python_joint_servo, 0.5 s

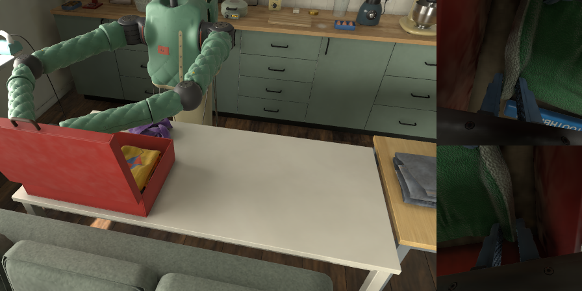R joints 85 39 -88 77 85 -87 -57, 949 -279 852, 3 0 -100, 100 8 3, 21. L joints 88 2 -92 58 87 -86 -30, 942 -172 853, 3 0 -100, -100 -8 -3, 20. Torso joints 574. Base. Camera 1666 560 1739, -76 -16 -64, -21 98 1
right.servo_j([1.488, 0.678, -1.531, 1.340, 1.483, -1.513, -0.986])
right.gripper.move(0.021)
left.servo_j([1.528, 0.032, -1.603, 1.005, 1.518, -1.492, -0.518])
left.gripper.move(0.020)
torso.move(0.574)
base.move(0.000, 0.000, 0.000)

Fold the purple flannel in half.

right.servo_j([1.509, 0.665, -1.519, 1.314, 1.479, -1.531, -0.972])
right.gripper.move(0.026)
left.servo_j([1.559, 0.014, -1.610, 0.959, 1.535, -1.499, -0.575])
left.gripper.move(0.027)
